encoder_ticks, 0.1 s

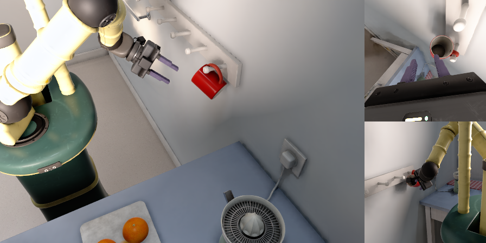R joints -59 46 65 135 65 -82 34, 55 479 236, 45 68 -57, 7 61 79, 44. Torso joints 807. Camera 813 167 831, -64 30 -71, 45 89 -3
1376,2573,2784,3581,2793,1117,2438,44,807

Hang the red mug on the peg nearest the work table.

done
